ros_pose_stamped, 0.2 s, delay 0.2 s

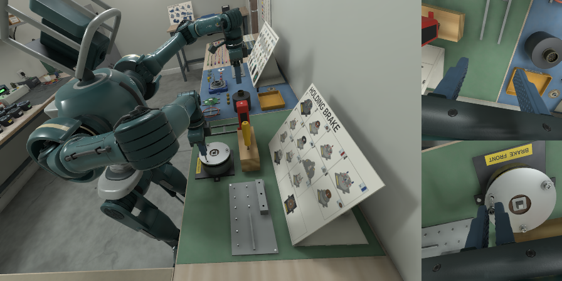R 317 -5 130, 0 0 -100, -11 99 0, 10. L 445 282 265, 0 0 -100, -12 99 0, 62. Base. Camera 526 -527 637, -24 73 -64, 97 14 -20
right_pose: {position: {x: 0.3171, y: -0.0052, z: 0.1305}, orientation: {x: 0.057, y: -0.998, z: -0.001, w: 0.002}}
right_gripper: {position: 0.0099}
left_pose: {position: {x: 0.4450, y: 0.2821, z: 0.2648}, orientation: {x: 0.061, y: -0.998, z: 0.001, w: 0.000}}
left_gripper: {position: 0.0624}
base: {forward: 0.0000, left: 0.0000, turn_left: 0.000}

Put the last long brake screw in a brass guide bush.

right_pose: {position: {x: 0.3185, y: -0.0054, z: 0.1234}, orientation: {x: 0.057, y: -0.998, z: -0.003, w: -0.002}}
right_gripper: {position: 0.0000}
left_pose: {position: {x: 0.4449, y: 0.2823, z: 0.2647}, orientation: {x: 0.061, y: -0.998, z: 0.001, w: 0.000}}
